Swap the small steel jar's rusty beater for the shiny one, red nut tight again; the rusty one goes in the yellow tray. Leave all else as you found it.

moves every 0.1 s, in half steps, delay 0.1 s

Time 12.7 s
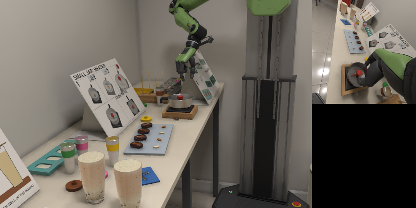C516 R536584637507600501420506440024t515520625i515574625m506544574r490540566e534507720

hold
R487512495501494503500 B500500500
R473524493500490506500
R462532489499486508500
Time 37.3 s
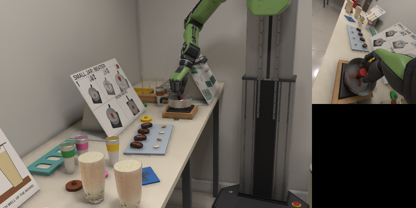C516 R527605635500600500427500431012t503529625i527567625m506544570r490541562e553528720

Rt507505498i494494499
Rt503514497i500486497
Rt502517496i503482496
Rt498516496i503483495
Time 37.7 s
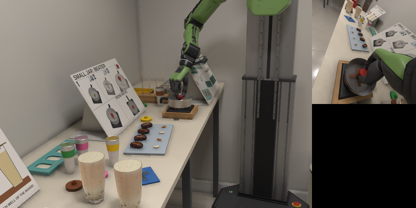C516 R527605635500600500427500431012t516529623i515567625m506544570r490541562e553528720

Rt497516496i503483495
Rt497516496i504482495
Rt497517496
Rt498518495i504482494
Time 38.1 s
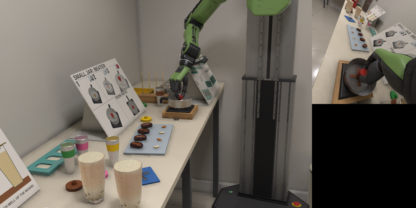C516 R527605635500600500427500431011t512529624i518566625m506544570r490541562e553528720

Rt499520496i503482495
Rt500520496i502481494
Rt502520497
Rt505520497i498482495
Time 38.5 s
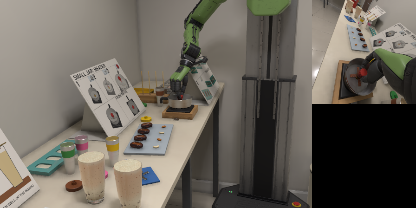C516 R527605635500600500427500431006t504532624i525563625m506544570r490541562e553528720

Rt497502500i503498500
Rt496499500i505502500
Rt497497500
Rt501495500i499506500
